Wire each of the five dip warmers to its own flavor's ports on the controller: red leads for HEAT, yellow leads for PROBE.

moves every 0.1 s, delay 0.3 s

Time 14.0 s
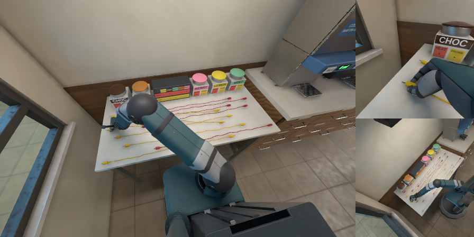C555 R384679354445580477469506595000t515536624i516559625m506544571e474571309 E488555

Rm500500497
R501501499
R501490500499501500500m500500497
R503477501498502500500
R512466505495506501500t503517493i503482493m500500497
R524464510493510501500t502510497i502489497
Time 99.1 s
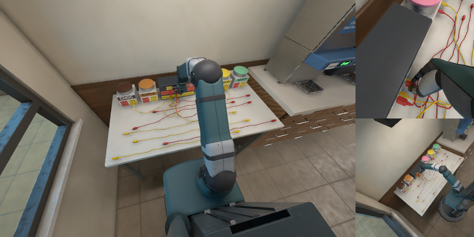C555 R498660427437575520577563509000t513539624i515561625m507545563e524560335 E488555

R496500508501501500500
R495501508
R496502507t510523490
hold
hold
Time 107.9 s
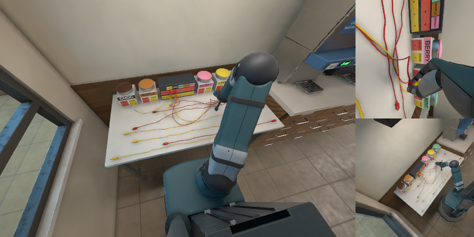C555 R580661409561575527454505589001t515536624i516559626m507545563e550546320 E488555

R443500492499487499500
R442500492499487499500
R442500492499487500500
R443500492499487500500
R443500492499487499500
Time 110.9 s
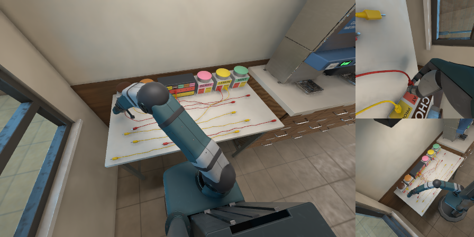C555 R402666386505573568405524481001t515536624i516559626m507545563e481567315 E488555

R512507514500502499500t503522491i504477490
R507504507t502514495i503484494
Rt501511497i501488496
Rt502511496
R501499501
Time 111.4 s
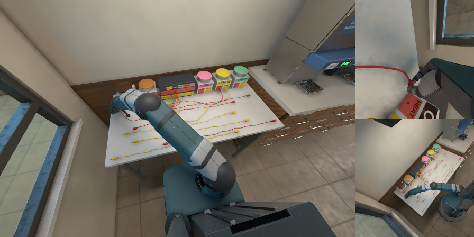C555 R394673393505573568406527478001t515536624i516559626m507545563e476579319 E488555

hold
hold
hold
R505500506501504504500
R510501511501507508500
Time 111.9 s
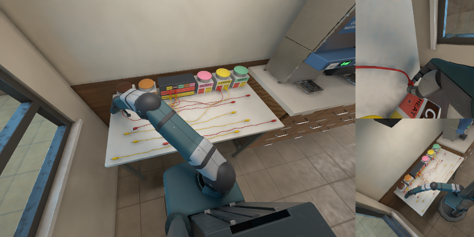C555 R394674394506573568406528478002t516535624i516559626m507545563e476580319 E488555

R510501514501507507500
R507500514501505504500
R502501512
R500500509
R500500506
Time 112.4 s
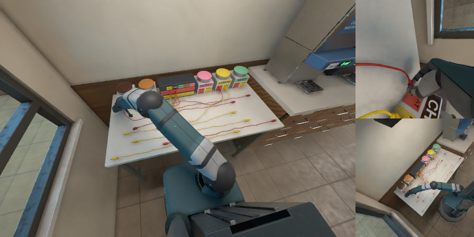C555 R397674398505572569403520486001t516535624i516559626m507545563e477579321 E488555

R500500503t501513496i502486495
R500500503t502516495i503484494
Rt501518494i503481493
Rt502521492i504479491
Rt502523491i504477490
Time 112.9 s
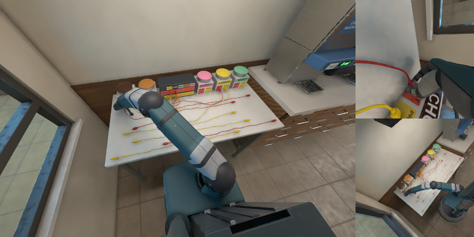C555 R397674402505572569403519488001t516535624i516559626m507545563e478581323 E488555

Rt502525489i505474488
R501500502501497496500
R501501503502493491500
R500500505502493491500t503524490
R500500507501496494500
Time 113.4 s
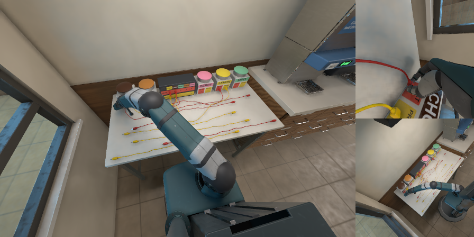C555 R397674402506572569403519488001t516536624i519559626m507545563e478581323 E488555

R500500508500497496500
R500499509500497496500
R500499509500498496500
R500499510500498497500
R500500510t499525490
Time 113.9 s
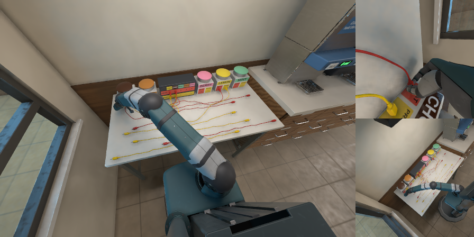C555 R397674403508570571407531479001t518536624i516559625m507545563e477584324 E488555

R501501509501500500500
R501500509
R500501509
hold
hold
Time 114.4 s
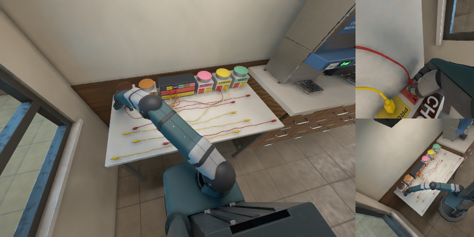C555 R397674405509570571410536476000t519536624i516559625m507545563e476586325 E488555

R501501505t499519493i504480492
R501501503t499506498i501493498
R502502502500500500500t500499500i499501500
R503502500t499497500i497502500
Rt500494500i499504499
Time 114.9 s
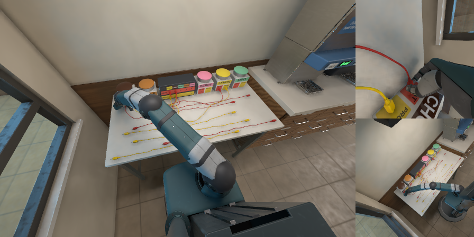C555 R397674405508570571409535476001t520536624i518559626m507545563e476586324 E488555

Rt498493500i499504499m500499505
R500500500t497495500m500499504
Ri500502499m500499508
R499499497t498499500i500499500
R499490490498503502500i500499500
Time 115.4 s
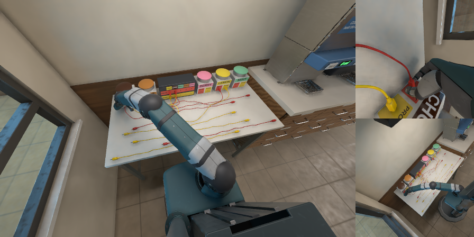C555 R397674404508570571409535476009t518530624i515565625m507544565e477585324 E488555

R499481481495507505500t499500500m499500502
R503478477491513509500m499500502
R507481478488519512500t499500500m500500502
R510485481486522514500m500500502
R511488483486523514500
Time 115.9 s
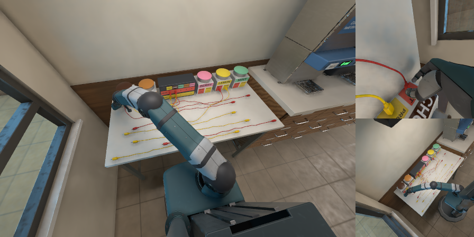C555 R397669398509574567406529481011t516529624i515566625m506543572e477581322 E488555

R511491485486523514500
R511492487486522514500m500501501
R512493487486522514500
R513493487486522514500
R513493487486522514500
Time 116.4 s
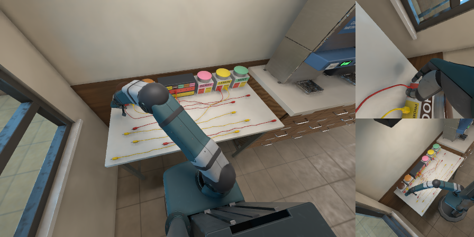C555 R403663388510590542402503517011t515529624i515566625m506543574e483567317 E488555

R513494487486522515500
R513494487486523515500
R514494487485522515500
R514494487485522515500
R514495487485521515500
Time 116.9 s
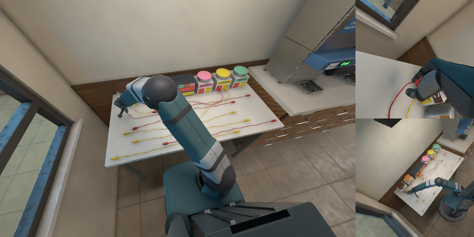C555 R409660380496599515419488557011t515529624i515566625m506544575e489558313 E488555

R514495487486521515500
R514495486486521515500
R514495485485521515500
R514495485485520515500
R513496487487518514500
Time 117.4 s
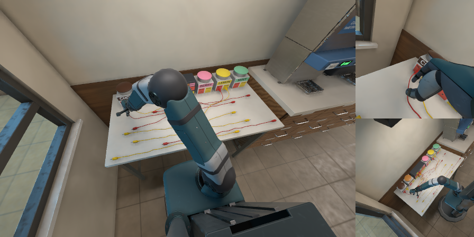C555 R415657372469595496452488587011t515529624i515566625m506544575e495551309 E488555

R510497490489514511500
R505498494494508506500
hold
R500500500
R500500500500500500500
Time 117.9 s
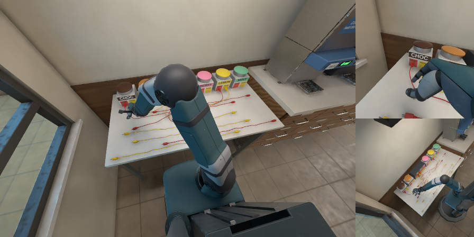C555 R420654365446583489482501598011t515529624i515566625m506544575e500545304 E488555

hold
B499500500
B490500500
B476500500
B464500506
B463499510
B471499510
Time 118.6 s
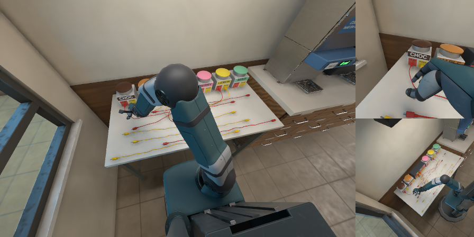C555 R421654364444582488484503599011t515529624i515566625m506544575e500545303 E488555

B486499507
hold
hold
hold
hold
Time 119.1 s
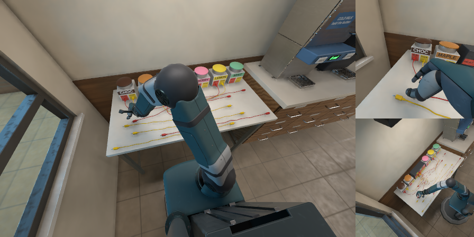C555 R420654365444582489484503599011t515529624i515566625m506544575e500545305 E488555

hold
hold
hold
hold
hold
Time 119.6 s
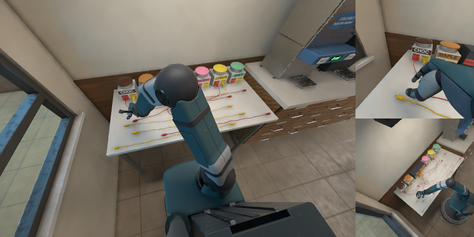C555 R421654365444582488484503599011t515529624i515566625m506544575e500545304 E488555

R500510500 B500500500
R500520500
R500528500
R501531499
R501529499
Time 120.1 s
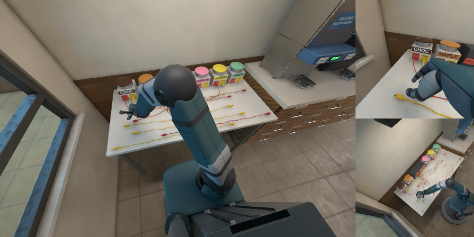C555 R420657365444582488484503599011t515529624i515566625m506544575e499546305 E488555

R501524500
R501514500
hold
hold
hold
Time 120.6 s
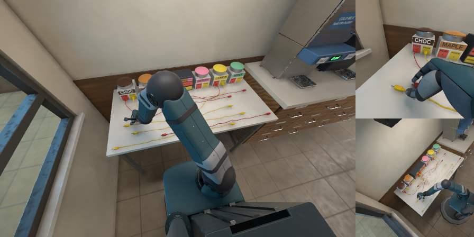C555 R421671364444582488484503599011t515529624i515566625m506544575e492554311 E488555

hold
hold
R500500500
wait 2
R491503498500498500500
R481506496500497500500
R477511495501496500500
R480515496501496500500
R487515497
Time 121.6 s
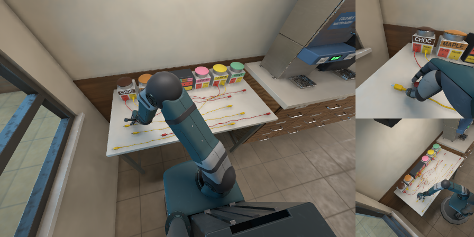C555 R419672364444582488483503599011t515529624i515566625m506544575e491555312 E488555

R495514499
R499508500
R500502500
hold
Rt500502500i500499500m500500499
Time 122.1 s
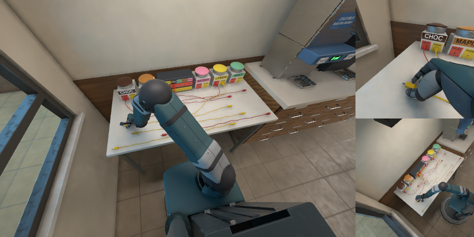C555 R411679362445582486478502598011t515529624i515566625m506544575e485562313 E488555

Rt501507498i501493498m500500498
Rt501516496i502485496m500500497
Rt502523492i504478492m500500497
Rt501517494i503484494m500500497
Rt500509497i501491497m500500497
Rt500506498i500494498m500500497
